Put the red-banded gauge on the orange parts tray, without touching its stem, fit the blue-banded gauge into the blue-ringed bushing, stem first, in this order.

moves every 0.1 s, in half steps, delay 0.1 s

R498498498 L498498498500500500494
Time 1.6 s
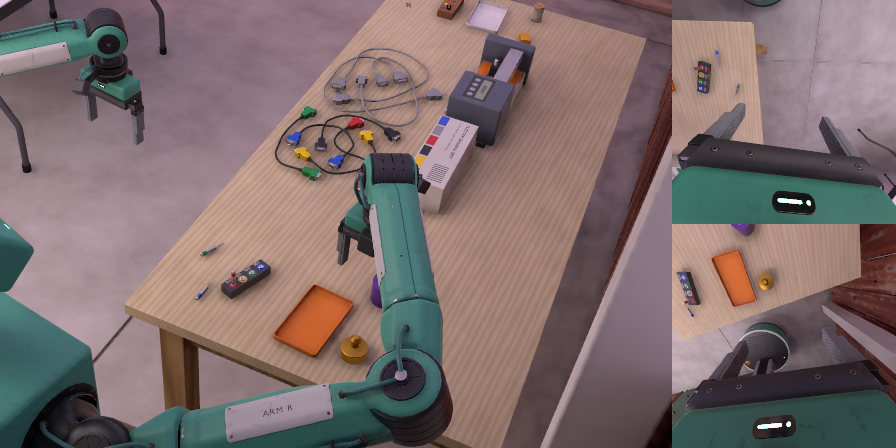C543 R539771512500600499584499446110e542730421 L414778610500600500416500554110e328736576

L501502496500504498500
L507506493497508496490
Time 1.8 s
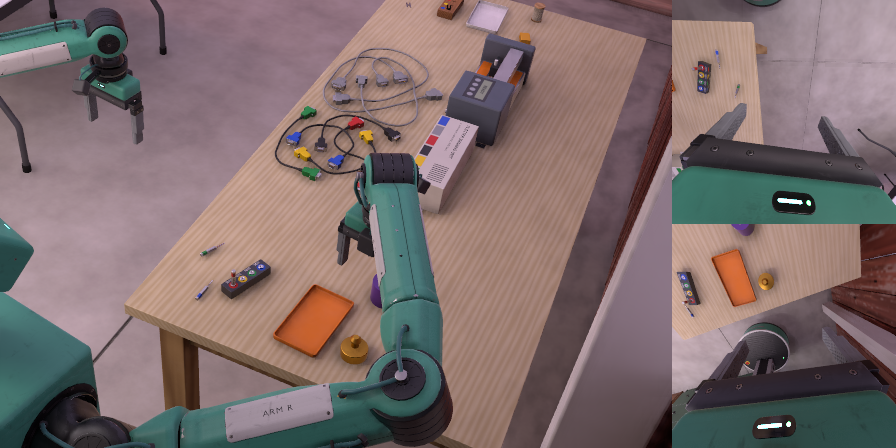C543 R539771512500600499584499446110e542730421 L414778610500600500416500554104e328736576

L516516487495518495500
L526524484492526491494
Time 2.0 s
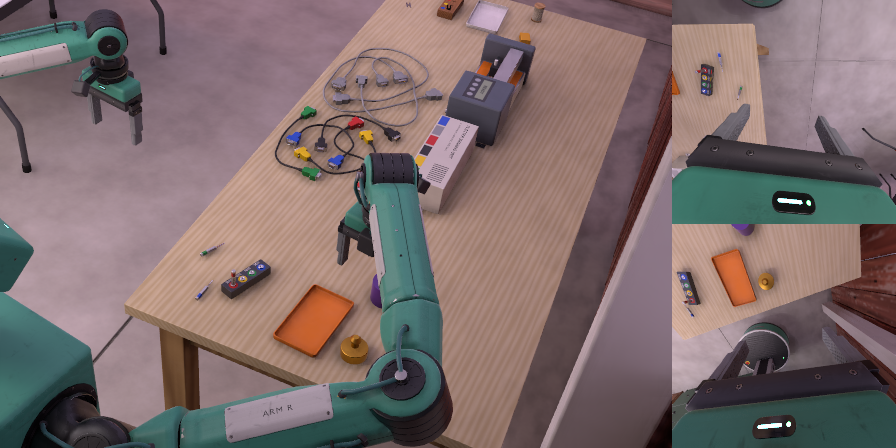C543 R539771512500600499584499446110e542730421 L416779609501600499418502558097e328737576

L533528478492532487500
L535530478492534485494
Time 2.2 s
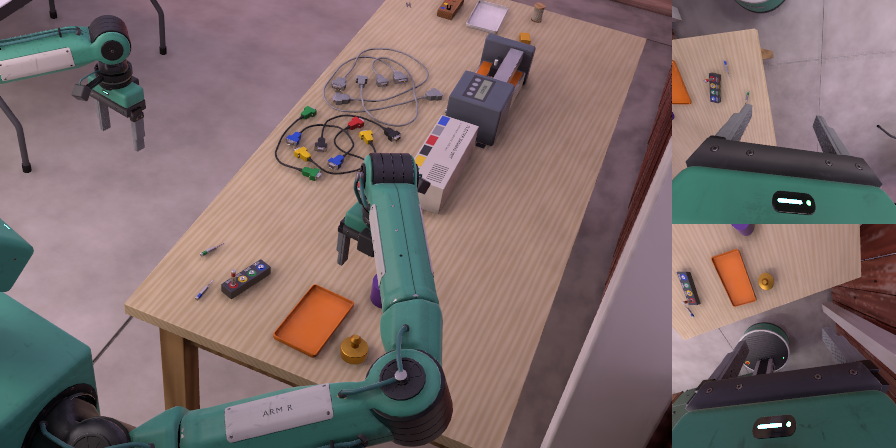C543 R539771512500600499584499446110e542730421 L419782608505600496425506566091e329739577

L535532476492536485500
L535532476492536485494
